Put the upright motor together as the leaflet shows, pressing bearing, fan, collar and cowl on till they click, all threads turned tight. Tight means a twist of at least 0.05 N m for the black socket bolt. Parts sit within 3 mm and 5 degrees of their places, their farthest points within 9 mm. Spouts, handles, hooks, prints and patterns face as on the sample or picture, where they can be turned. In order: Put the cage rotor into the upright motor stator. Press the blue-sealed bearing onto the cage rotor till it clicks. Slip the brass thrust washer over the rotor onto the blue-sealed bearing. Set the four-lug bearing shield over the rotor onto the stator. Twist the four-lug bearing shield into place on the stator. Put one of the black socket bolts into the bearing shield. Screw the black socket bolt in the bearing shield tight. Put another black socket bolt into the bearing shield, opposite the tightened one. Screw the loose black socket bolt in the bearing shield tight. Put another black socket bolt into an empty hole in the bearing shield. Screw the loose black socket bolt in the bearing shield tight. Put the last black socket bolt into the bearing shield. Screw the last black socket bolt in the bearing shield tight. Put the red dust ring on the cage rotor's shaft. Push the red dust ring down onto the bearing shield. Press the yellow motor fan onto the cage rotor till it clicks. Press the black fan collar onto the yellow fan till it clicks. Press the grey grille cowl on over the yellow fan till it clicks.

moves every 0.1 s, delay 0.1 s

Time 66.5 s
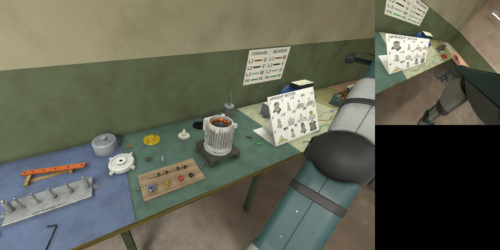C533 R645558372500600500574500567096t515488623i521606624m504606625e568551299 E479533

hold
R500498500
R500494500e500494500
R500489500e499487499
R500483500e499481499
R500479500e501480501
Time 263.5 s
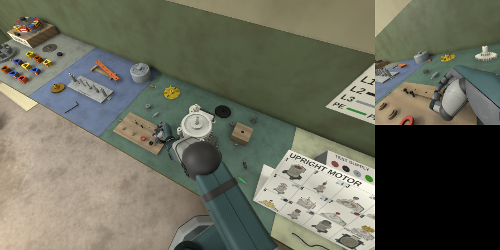C558 R456696364419550531536500593000t517536606i519556608m507543568e510595283 E558558

hold
hold
R500498501
R499497501
R499497500
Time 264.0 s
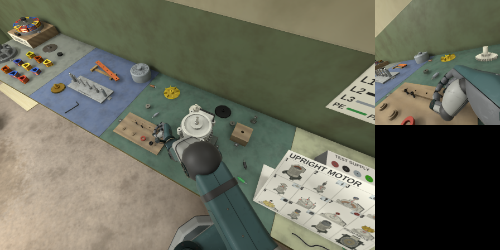C558 R455696364419550531536500593000t517536606i519556608m507543568e509595283 E558558

R499497500
R499496500
R498496501
R495498503500499500500
R491499505
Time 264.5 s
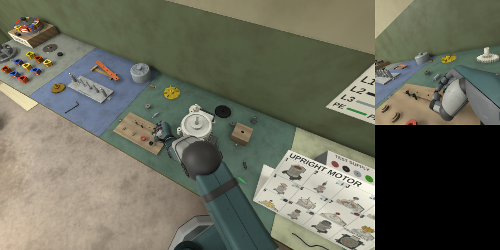C558 R455694365419550531536500593000t517536606i519556608m507543568e509594283 E558558

R490499505500499500500
R491499506
R491499506501499500500
R491500506
R491500506500499500500
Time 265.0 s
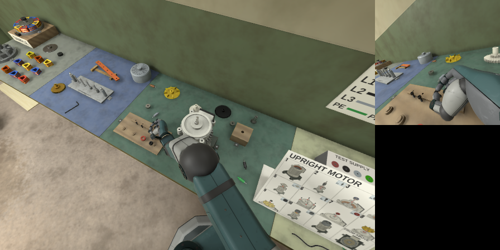C558 R449694368418550529534500594000t517536606i519556608m507543568e508596282 E558558

R490500506
R491500506500499500500
R492501505
R495500503
hold
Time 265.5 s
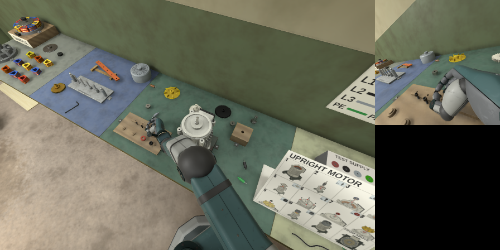C558 R444694371418550528532500595000t517536606i519556608m507543568e506600282 E558558

hold
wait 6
R501501499
hold
R501502498
R501502498
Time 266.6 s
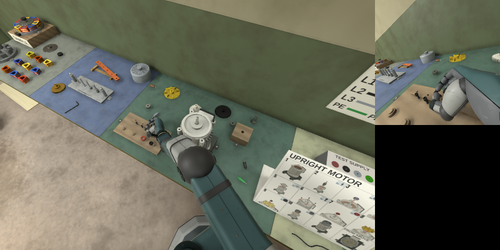C558 R445694371418550528532500595000t517536606i519556608m507543568e506601282 E558558

R501502498
R501502499
R501502499
R501502500
R500503500
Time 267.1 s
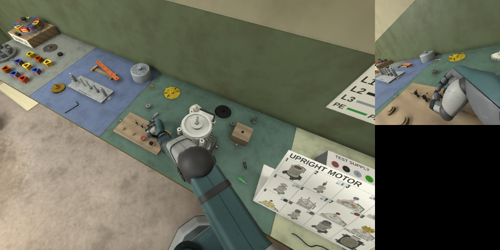C558 R445695370418550528533500595000t517536606i519556608m507543568e506601282 E558558

R500503500
hold
hold
hold
hold
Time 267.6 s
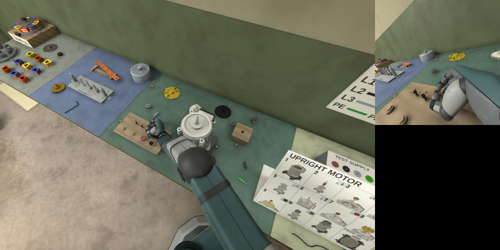C558 R445696370418550528533500595000t517536606i519556608m507543568e506602282 E558558

hold
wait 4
R501500500
R502500500
R503501500
R503500500
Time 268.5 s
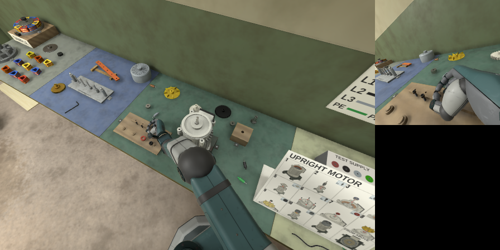C558 R446696370418550528533500594000t517536606i519556608m507543568e506602282 E558558

R503501500
R503500500500500500500
R503501500
R502501500
R501501500499500500500
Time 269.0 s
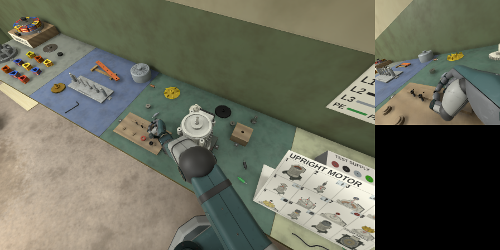C558 R447697370418550529533500594000t517536606i519556608m507543568e507602283 E558558

Rt501501500i501498498
R500499500500500500500
Ri500498499
Rt500502500
hold
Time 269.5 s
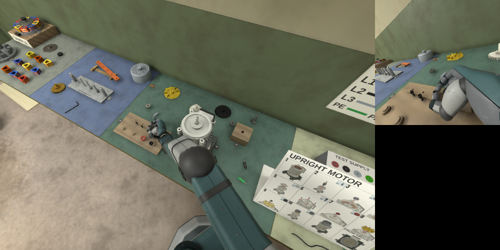C558 R447697370418550529533500594000t518535606i519555607m507543568e507602283 E558558

hold
hold
hold
Rt500501500i500499500
Rt500500499i500499500
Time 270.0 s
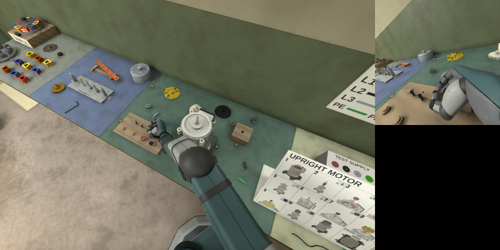C558 R447697370418550529533500594000t518536607i519555607m507543568e507602283 E558558

Rt500498500i500502500
Rt500495500i499505500
Rt500496500i499506500m500500501
Rt500498500m500500502
Rm500501503
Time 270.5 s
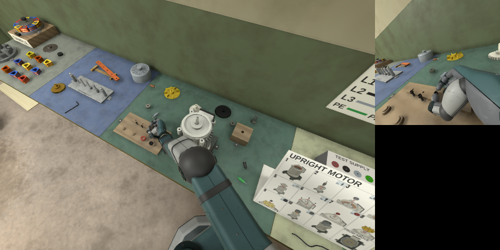C558 R447697370418550529533500594005t518532606i518561608m507543569e507602283 E558558

Ri500501500m499500504
Rm499500502
Rm500500502
Rm500500502
hold
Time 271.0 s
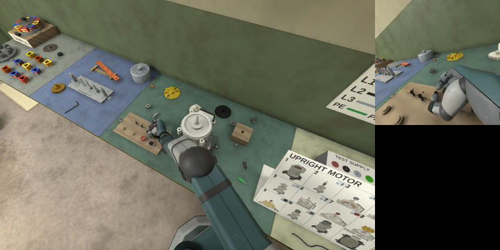C558 R447697370418550529533500594006t518532606i518562608m506543573e507602283 E558558

hold
R500499500
R500497500
R500495500
R501495499
R501495499500499499500
R500495500500498496500
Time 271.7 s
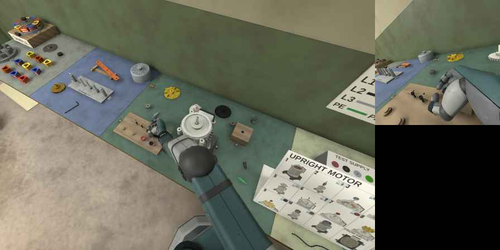C558 R447696370418550529533500594006t518532606i518562608m506543574e507600282 E558558

R499494501501496491500
R498493500501494487500
R498493500501493485500
R498493500501492484500
R498494500502491484500
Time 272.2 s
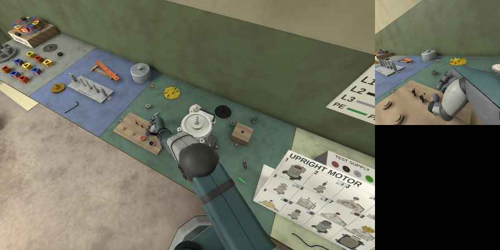C558 R447693370427564523525494597006t518532606i518562608m506543574e507595282 E558558

R497493500501491484500
R496494499501490484500
R496494499501490485500
R496495498501490485500
R495495498501489485500
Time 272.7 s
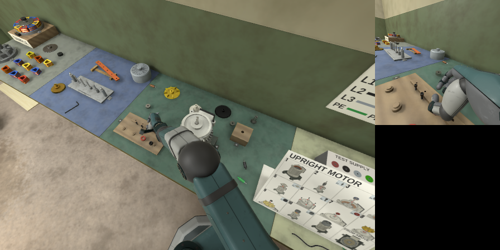C558 R446691370445582514505487599006t518532606i518562608m506543574e507590281 E558558

R496495498500489485500
R497495499500489486500
R499496500501489486500
R501498501501489486500
R502499502500489487500
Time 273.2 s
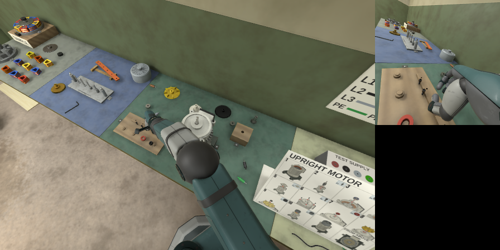C558 R445689369467594506481487597006t518532606i518562608m506543574e506589280 E558558

R502500502500489487500
R502500502500488487500
R502500501500488487500
R502500501499488488500
R502500501499489489500
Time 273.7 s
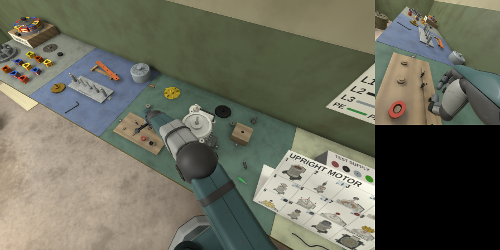C558 R447689370490599501458494591006t518532606i518562608m506543574e506592280 E558558

R502500501500493494500
R502500501500498498500
hold
hold
R500500500
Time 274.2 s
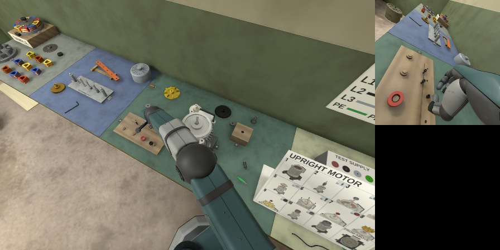C558 R448689370500600500449500586006t518532606i518562608m506543574e506594281 E558558

hold
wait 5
R500506499
R500512499
R500515500
R500514500
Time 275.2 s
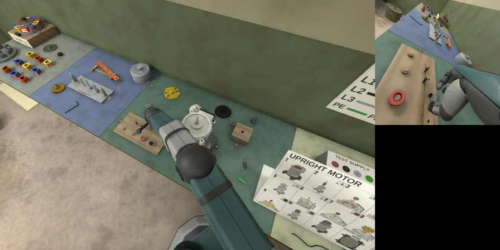C558 R448693370500600500449500586006t518532606i518562608m506543574e506596281 E558558

R500513499
R500512499
R500508500
hold
hold
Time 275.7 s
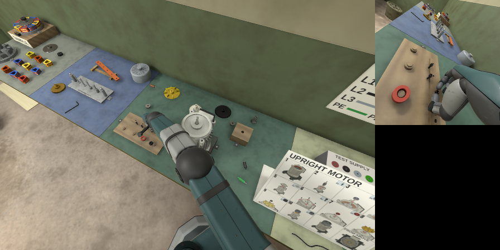C558 R448698370500600500449500586006t518532606i518562608m506543574e505601281 E558558

hold
Rt500505500i501495500
hold
Ri500495500
Ri500495500
Rt500499499i500498499
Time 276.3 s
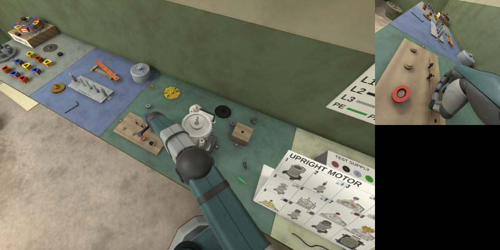C558 R448698370500600500449500586000t518536607i518558608m506543574e505601282 E558558

Rt501501497i501497497m500500497
Rt501504496i501496496
Rm500500497
Rt500506498i500495498m500500497
Rt500505499i501495499m500500497
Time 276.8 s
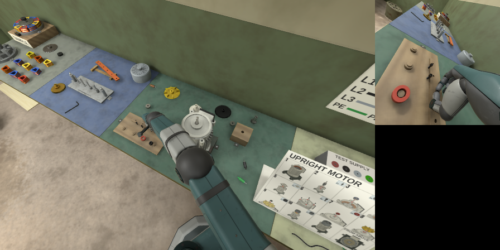C558 R448698370500600500449500586000t518536604i519556606m506543571e505601282 E558558

Rm500500497
Ri501495498m500500497
Rm500500497
R500498499m500500497
R500496499
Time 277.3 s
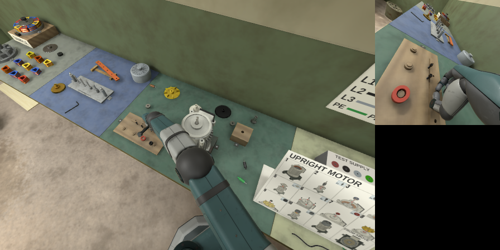C558 R448698370500600500449500586000t518537605i519556608m506543566e505601282 E558558

R500494500m500501498
R501492500
R501488499
R502482498
R504475496
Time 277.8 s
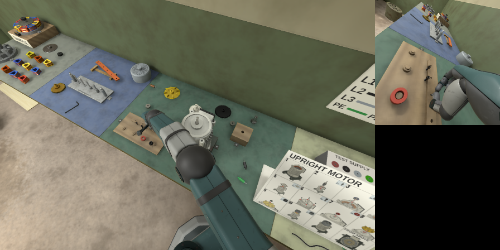C558 R448694370500600500449500586000t518536606i519556608m506544564e506598281 E558558

R507469493
R512463489500501500500
R517458485
R520455481500501500500
R521455479499501500500
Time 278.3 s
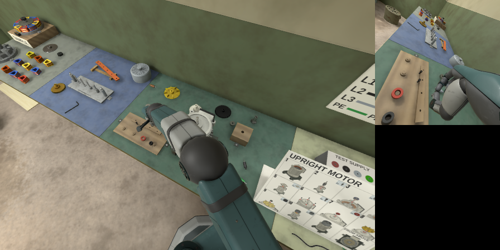C558 R454675364500600501450499586000t518536606i519556608m506544564e509578277 E558558

R522455479499502500500
R523455478
R524455478499501499500
R526456478499502499500
R527458478
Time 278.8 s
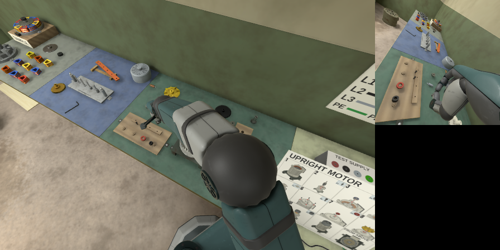C558 R467651353500600501452499588000t518536606i519556608m506544564e518553265 E558558

R529459477499503500500
R534463477499504500500
R539469478499505500500
R542479480499505499500
R542490482499506499500
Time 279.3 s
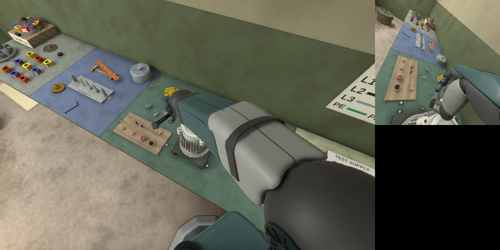C558 R484633341499600501459499591000t518536606i519556608m506544564e530536248 E558558

R537501485500505499500
R529510490500504500500
R519514494499503500500
R509514498
R504510500
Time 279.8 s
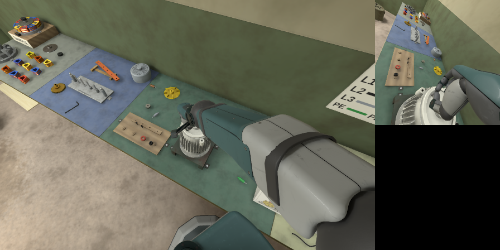C558 R499635335500600500466500594000t518536606i519556608m506544564e537531241 E558558

R502504500500500500500
R501501500
hold
hold
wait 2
Rt500504498i501494496m500501499
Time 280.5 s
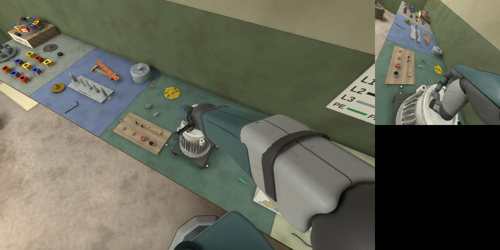C558 R499637335500600500466500594000t518536606i519556608m506544564e537532242 E558558

hold
hold
R494501501500499500500t500505498i501494497
R487503502500498500500t500503499i500496498
R485506503500497500500t500501500i500498499m500500501
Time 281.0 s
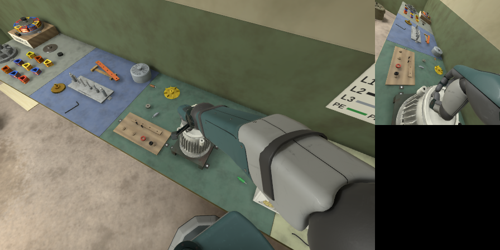C558 R498638335500600500465500594000t518536606i519554607m506545563e536532243 E558558

R486507502500497500500m500499502
R490509501
R495511500t500502499m500499502
R498507500
hold
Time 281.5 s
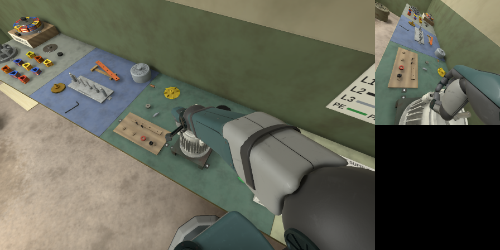C558 R493642336500600500462500593000t517536606i519554607m506544565e533534246 E558558

R500500499m500500501
Rt501502499
R500500500
hold
hold
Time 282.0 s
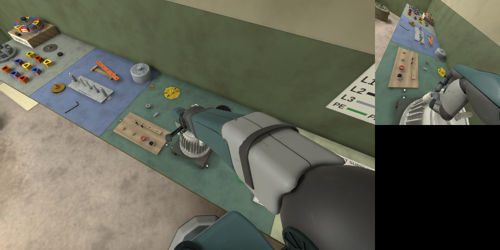C558 R493643336500600500462500593000t518536606i519554607m506544566e533535247 E558558

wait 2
R500501501
R500502502
R500502502
R500502501
R500502501
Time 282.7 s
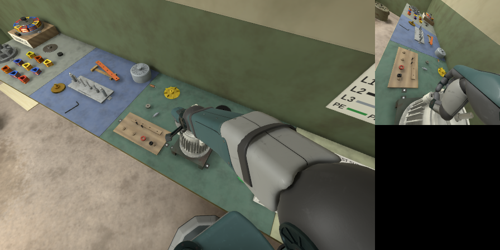C558 R492643336500600500462500593000t518536606i519554607m506544566e533535248 E558558

R501502501
R501503501
R500503500
hold
hold
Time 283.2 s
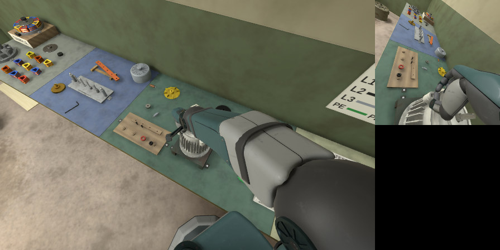C558 R492645337500600500462500593000t518536606i519554607m506544566e533536249 E558558

hold
hold
hold
hold
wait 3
R500502499
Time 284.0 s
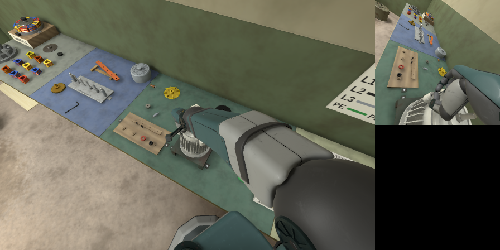C558 R492645337500600500462500593000t518536606i519554607m506544566e532536249 E558558

R501504498
R501505497
R501504497
R500503498
Rt500504498i500497499
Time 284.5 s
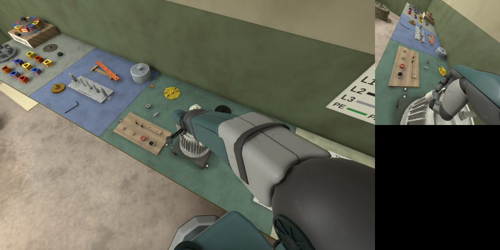C558 R493647336500600500462500593000t518536606i519556607m506544566e532536249 E558558

Ri501496499m500500499
Rt500505498m500501498
Rt500504498
Rt500501499i500499499m500500501
Rt500499500i499501500
Rt500496500i499503500
hold
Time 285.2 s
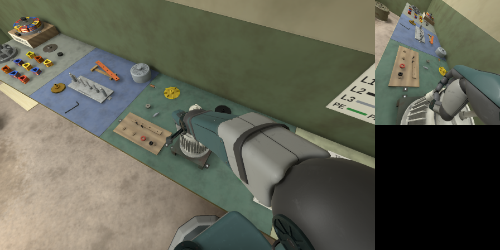C558 R493647336500600500462500593001t517535606i519556607m506544566e532536249 E558558

Ri500502500
Rt500501500i499503500m500499503
Rt500501500i500502500m500499505
Rm500500505
Ri500501500m500500505
R501499500m500500502
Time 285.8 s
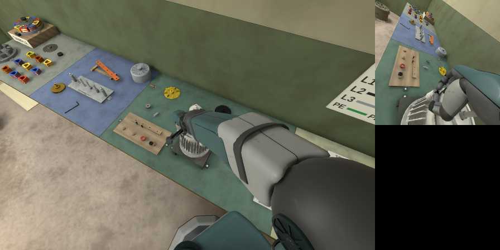C558 R493647336500600500462500593004t517533606i518561608m506543570e532536249 E558558

R503498501m500500502
R505498501500501500500m500500502
R505498501
hold
hold
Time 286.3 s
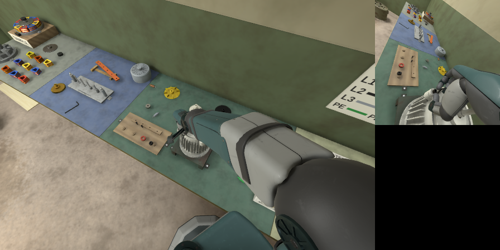C558 R494646336500600500463500593004t517533606i518561608m506543574e533536249 E558558

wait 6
R498500504
R497500508
R494500505500499500500
R492500501
R490500500500498500500
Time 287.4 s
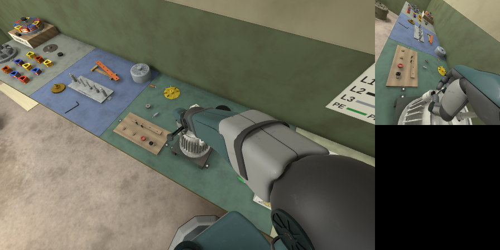C558 R493646338500600500463500593006t517531607i518561608m506543574e532537250 E558558

R491500498
R497500492500499500500t502503498
R503501486t502504498
R508500488t501502499
R509499496500501500500t500499500
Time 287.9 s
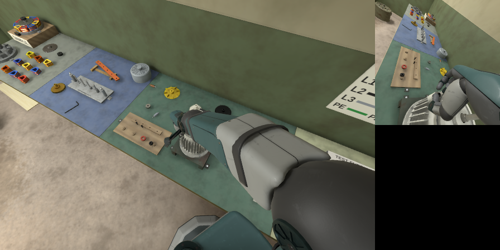C558 R491646334500600500461500592004t518533606i518561608m506543574e532535248 E558558

R510500503500502500500
R512500506500503500500i499498500
R509500512
R499500516i500496499
R491500511500500500500
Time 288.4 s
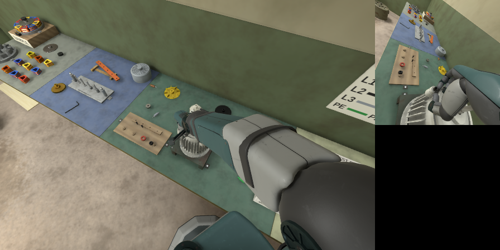C558 R495646336500600500463500593005t518532606i518562608m506543574e533536248 E558558

R490501502500499500500i500500499
R490501498500498500500t501502500
R490501497500498500500t502503500
R495501491
R503502485t503504499
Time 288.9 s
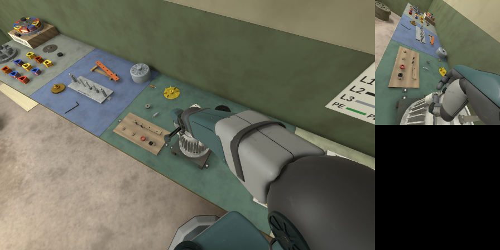C558 R490646337500600500461500592006t516531607i518561607m506543574e531537250 E558558

R510501489t501501499
R511499497500501500500
R510500504500502500500t499499500i500499500
R511500506500503500500
R509499513
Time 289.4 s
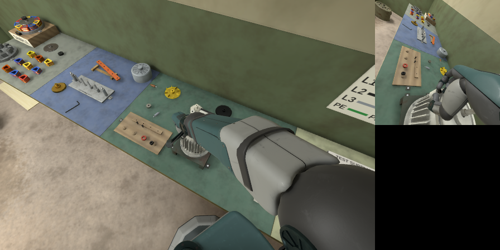C558 R494646333501600500461500592004t518533606i519562607m506543574e534535247 E558558

R505499519
R500500514500501501500
R490500502500499500500
R487501498500498500500
R489502497500498500500
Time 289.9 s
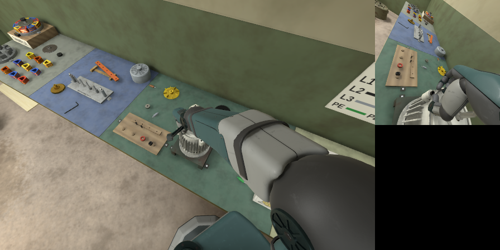C558 R493646338500600500462500593006t516532607i518561608m506543574e532537251 E558558

R494502490
R501502485t503502499
R507501489
R510499497500502500500
R510500503
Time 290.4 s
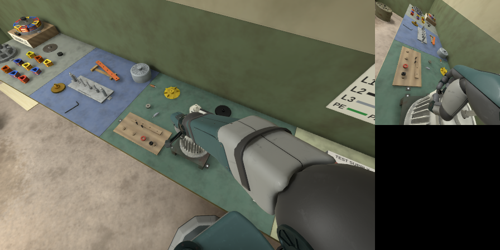C558 R492647333500600500460500592004t518533606i518562608m506543574e532535247 E558558

R512500506500503500500t499500500
R510499508
R508499512i498501501
R508499511
R509498509i497505502
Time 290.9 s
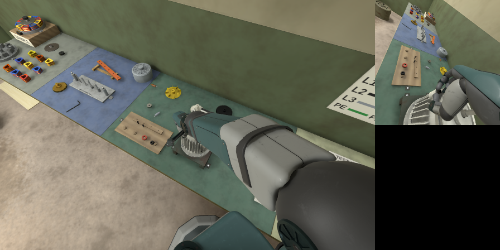C558 R494647335501600500462500592002t517533606i520557606m506543574e534536249 E558558

Ri499502501
R497501498t497499501
Rt497498501
R498501499
R497501499500499500500
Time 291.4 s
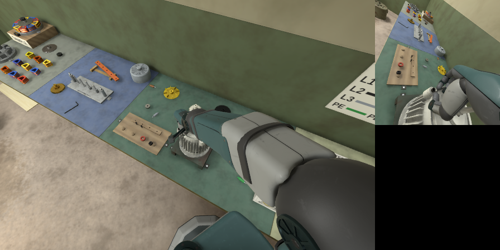C558 R495646336500600500463500593003t519534605i518562608m506543574e533536249 E558558

Rt498498502
hold
R500500500
R500500501
R500500505500501500500
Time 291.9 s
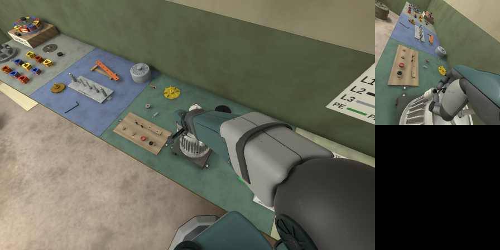C558 R494647336500600500463500593005t517532607i518562608m506543574e533536249 E558558

R498500508
R495501505500499500500t500500499
R492501500t500501499
R490501498500498500500t501502498
R490500497
